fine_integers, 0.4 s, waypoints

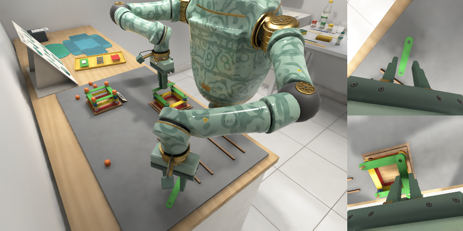R 359 -49 96, 0 0 -100, 0 -100 0, 17. L 578 343 50, 0 -1 -100, 53 -85 1, 33. Base. Camera 760 611 550, -44 -64 -63, -82 58 -2
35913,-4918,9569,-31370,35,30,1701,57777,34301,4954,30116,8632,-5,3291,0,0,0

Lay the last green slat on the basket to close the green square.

35972,-4935,8095,-31366,36,7,984,57831,34325,2317,30162,8504,110,3291,-2,9,-4
